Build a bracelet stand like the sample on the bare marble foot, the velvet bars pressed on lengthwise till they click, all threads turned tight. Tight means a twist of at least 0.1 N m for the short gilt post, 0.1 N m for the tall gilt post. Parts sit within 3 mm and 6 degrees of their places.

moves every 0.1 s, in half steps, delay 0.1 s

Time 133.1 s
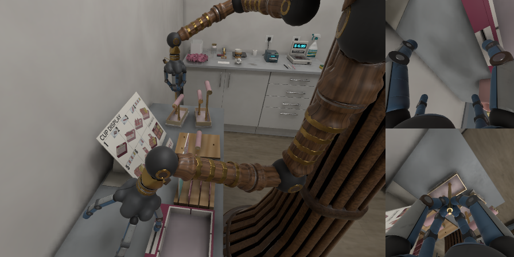C535 R477627549500600500600500491011t500485679i516500679m500515679r485500679e567510573 L449650341453588498588547509195t500610679i610500679m500390679r390500679e579621363

R503498497500510500500t500504498i495500497m500496498r503500498
R501498498500516500500t500511495i487500493m500489493r511500493
R501498498500532500500t500514492i482500490m500485490r515500490
R501498498500558500500t500513493i484500491e496502499
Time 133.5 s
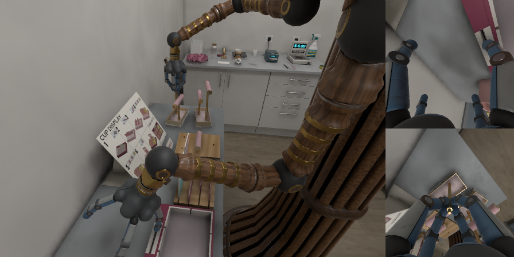C535 R477627549500600499598499483008t500485679i515500679m500513679r487501679e568511573 L449650341453588498588547509195t500610679i610500679m500390679r390500679e579621363

R503498497502576500500i483500491r515498491 Le497498495
R503496497502586500500t500513492i482500489m499482489r517498489
R503498497500590500500t500516491i479500487m500480487r520498487
R503498497500590500500
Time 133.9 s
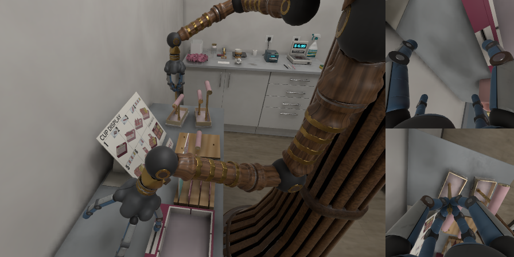C535 R477628549500600500575500434007t500486679i514500679m500513678r487501678e567511573 L449650341453588498588547509195t500610679i610500679m500390679r390500679e579621363

R503496497500590500500m500480487e496504499
R503496497500592500500 Le496500493
R501496498500592500500
R501498498500590498500
